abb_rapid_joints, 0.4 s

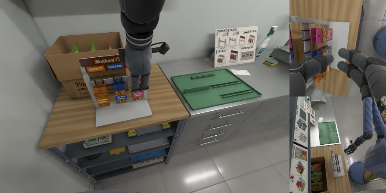R joints 136 11 -90 132 -64 18 7, 456 162 286, 29 20 -94, -79 -51 -35, 8, tips 0 -20 177, 15 10 178, -15 10 178. Torso joints 644. Base. Camera 133 23 553, 68 22 -70, 31 -95 0
MoveAbsJ [136.2,11.4,-90.0,132.3,-64.2,17.6,6.8], vmax, fine, tool0;
g_MoveTo 8.0;
Set_thumb [0.0,-20.3,176.7];
Set_index [15.2,10.1,177.9];
Set_middle [-15.2,10.3,178.3];
Set_torso [643.9];
Set_base [0.0,0.0,0.0];

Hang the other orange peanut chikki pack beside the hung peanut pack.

MoveAbsJ [137.0,21.0,-89.9,138.8,-65.4,20.8,3.8], vmax, fine, tool0;
g_MoveTo 7.4;
Set_thumb [0.0,-20.0,176.2];
Set_index [15.2,9.4,177.5];
Set_middle [-15.2,10.2,178.4];
Set_torso [643.1];
Set_base [-0.1,0.1,0.0];
